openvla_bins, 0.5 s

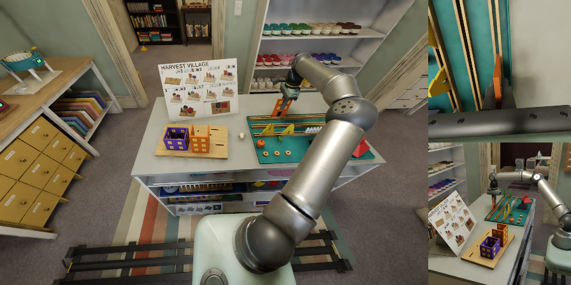R 374 -199 785, 0 63 78, -5 -78 62, 5. Base. Head -2 51. Camera 589, 0 -62 -78

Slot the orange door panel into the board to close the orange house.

70 120 79 128 130 130 0 128 128 128 128 128
